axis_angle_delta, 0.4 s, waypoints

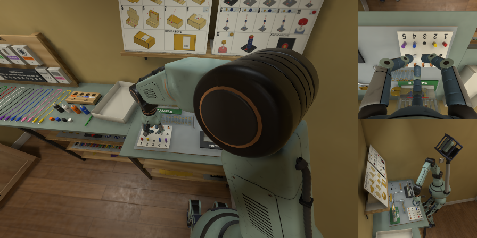R 360 369 140, 0 -1 -100, 49 87 0, 21, tips 0 -19 147, 16 9 147, -16 9 147. Base. Camera 47 217 665, 60 6 -80, 10 -100 0

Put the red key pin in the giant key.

position: -0.9 9.4 -6.0; rotation: 0.04 0.00 -1.00 11.2; gripper: 2.2; thumb: 0.0 0.0 0.0; index: 0.0 0.0 0.0; middle: 0.0 0.0 0.0
base: 0.0 0.0 0.0
